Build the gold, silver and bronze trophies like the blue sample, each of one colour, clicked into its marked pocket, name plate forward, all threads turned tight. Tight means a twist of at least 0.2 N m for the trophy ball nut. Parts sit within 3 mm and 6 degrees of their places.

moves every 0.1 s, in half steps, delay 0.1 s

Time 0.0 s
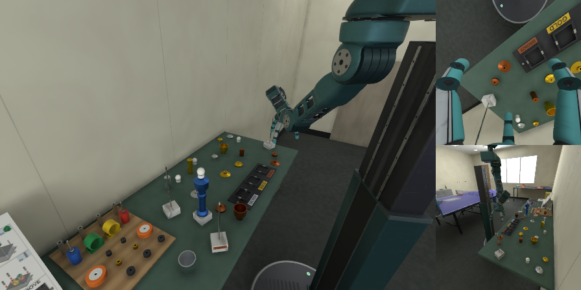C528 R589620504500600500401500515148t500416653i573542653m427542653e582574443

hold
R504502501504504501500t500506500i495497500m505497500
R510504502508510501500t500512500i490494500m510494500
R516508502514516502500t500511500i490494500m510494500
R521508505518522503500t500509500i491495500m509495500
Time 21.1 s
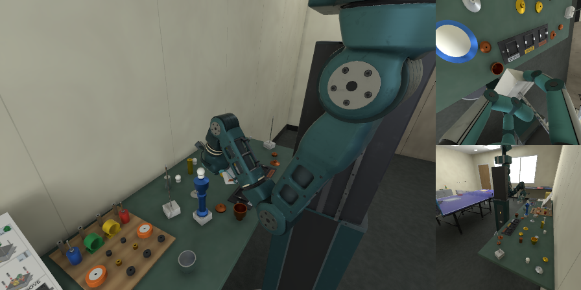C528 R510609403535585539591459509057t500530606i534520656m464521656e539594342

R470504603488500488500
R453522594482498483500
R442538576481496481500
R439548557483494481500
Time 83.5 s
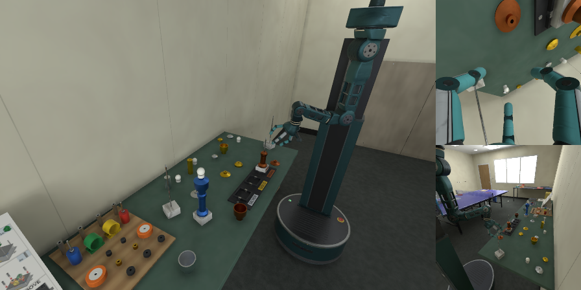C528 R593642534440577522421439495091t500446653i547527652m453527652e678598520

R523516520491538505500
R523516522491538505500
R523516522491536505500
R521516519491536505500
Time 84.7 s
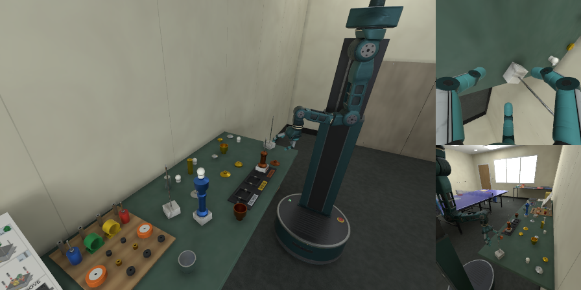C528 R606652548463579549451438562091t500446653i547527652m453527652e684597519

hold
hold
hold
R495508507
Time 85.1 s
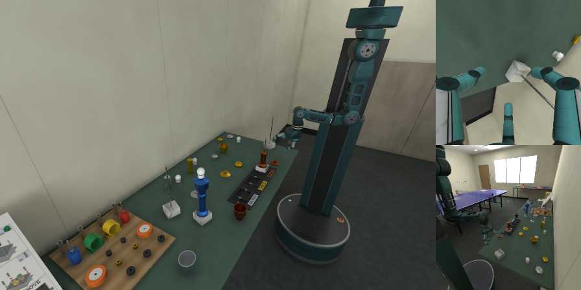C528 R607652548464579550454438564091t500446653i547527652m453527652e684597519

R490514515
R490512515
R495506507
hold
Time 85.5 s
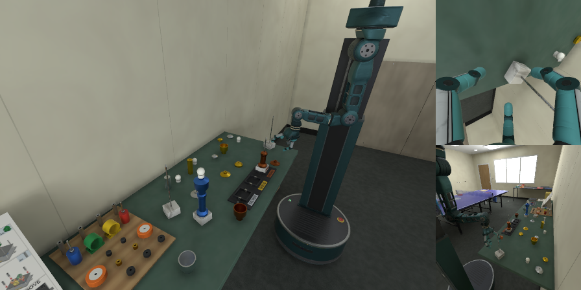C528 R605654550464579550454438564091t500446653i547527652m453527652e683597519

R500500500
hold
hold
Rt500522500
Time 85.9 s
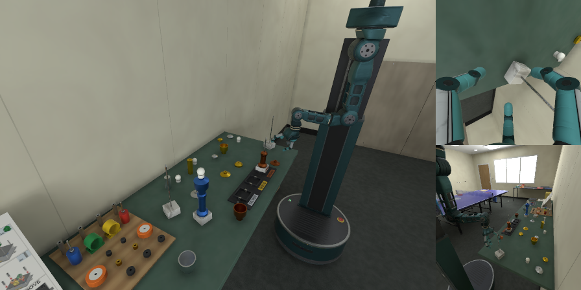C528 R605655550464579550454438564091t500446653i547527652m453527652e682597519

Rt500515504
Rt500526498
Rt500534487
Rt500536482
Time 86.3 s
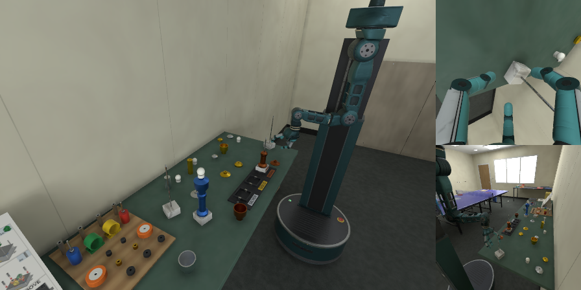C528 R605655551464579550454438564075t500470653i547527652m453527652e682597519

Rt500530481
Rt500523483
Rt500519485
Rt500517486
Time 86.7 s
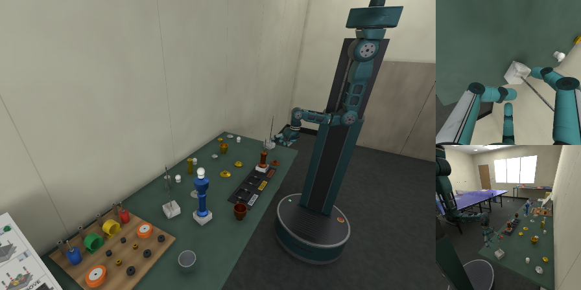C528 R605655551464579550454438564062t500510630i547527652m453527652e682597519

Rt500515485
Rt500511483
Rt500506488
R498502502t500501495
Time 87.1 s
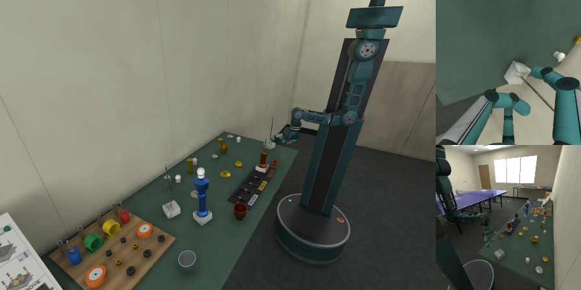C528 R605655550464579550454438564074t500528610i547527652m453527652e682597519

R488512514t500499497
R477522529
R470528540t500499496
R467530541t500500496
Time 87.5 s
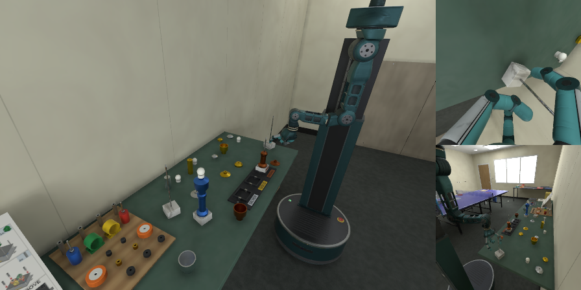C528 R602658554464579550454438564074t500528606i547527652m453527652e679598519

R472532536
R479530529t500500499
R487530518
R492526511t500500501
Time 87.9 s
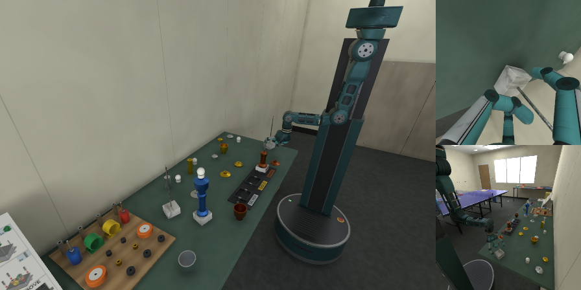C528 R596664562464579550454438564074t500528602i547527652m453527652e671597522

R497516504
R500506502t500501502
Rt500501502
Rt500501502
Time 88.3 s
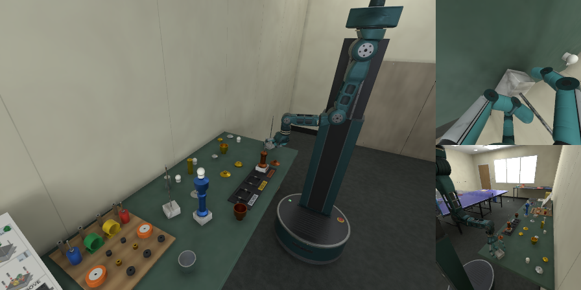C528 R596667563464579550454438564074t500529604i547527652m453527652e669597523

Rt500501502i490494500m508495500
Ri491495502m510494502
Rt500500501i491495502m510494502
Ri491495501m510494501
Ri489494500m511494500
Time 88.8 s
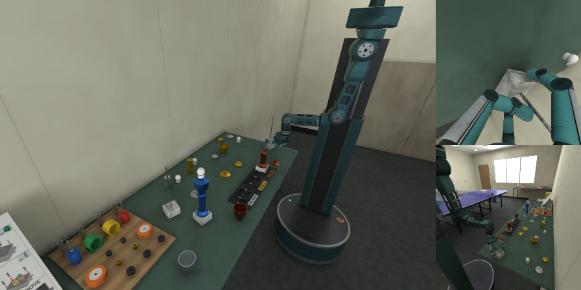C528 R596667563464579550454438564063t500530606i539522654m462522654e669597523

Ri489494500m512493499
Ri488493499m513493498
hold
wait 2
R498488500
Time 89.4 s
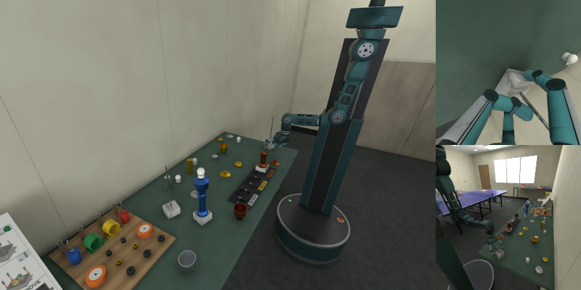C528 R596667563464579550454438564057t500530606i535520655m465520655e669597523

R492472497500498500500
R481456495502496502500
R471442491501494504500
R457432487503492509500
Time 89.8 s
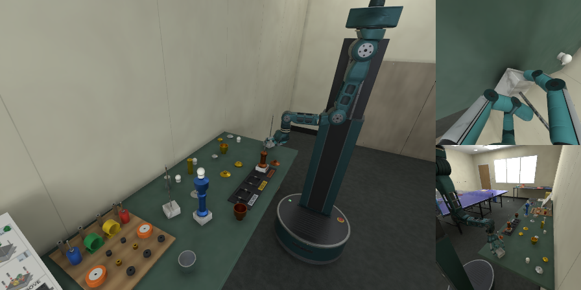C528 R594663562463578549453438563057t500530607i535520656m466520655e669597523

R448424484503492509500
R442422481503490509500
R440422481503490509500
R441424479503490509500
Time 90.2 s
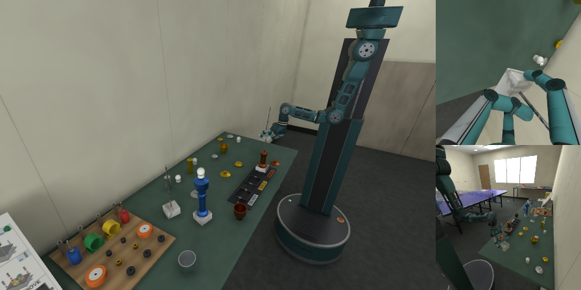C528 R584647559456576548453435559057t500530606i535520656m466520655e665597523

R441422479503490509500
R443420479502490510500
R443422479502492510500
R446428482501492508500
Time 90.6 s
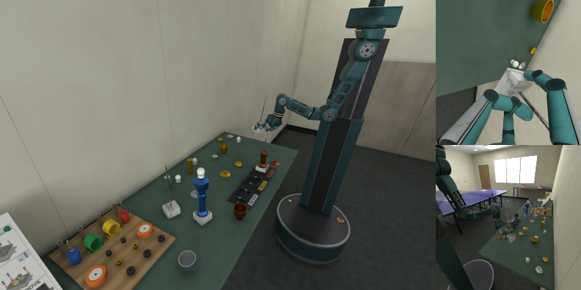C528 R571631554448572546453431555057t500530607i535520656m466520655e656595524

R452434482501492506500
R464448486501494506500
R473462490501496504500
R489480494502498502500
